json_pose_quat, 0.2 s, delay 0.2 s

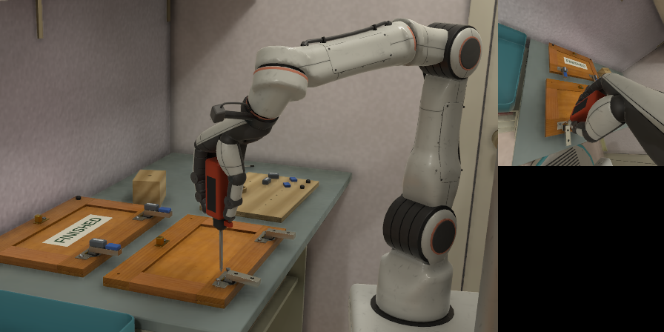R 446 170 979, 0 -1 -100, 69 -72 1, 36, tips 21 39 176, 30 95 178, 6 96 178, -18 90 173, -39 93 155. Camera 273 1383 1391, 10 -96 -26, -99 -11 3
{"arm": {"position": [0.446, 0.170, 0.979], "rotation": [0.006, 0.929, 0.371, -0.004], "gripper": 0.036, "thumb": [0.021, 0.039, 0.176], "index": [0.030, 0.095, 0.178], "middle": [0.006, 0.096, 0.178], "ring": [-0.018, 0.090, 0.173], "little": [-0.039, 0.093, 0.155]}}

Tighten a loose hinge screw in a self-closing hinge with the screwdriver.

{"arm": {"position": [0.445, 0.170, 0.975], "rotation": [0.001, 0.929, 0.371, -0.007], "gripper": 0.021, "thumb": [0.024, 0.073, 0.165], "index": [0.029, 0.073, 0.172], "middle": [0.006, 0.083, 0.174]}}
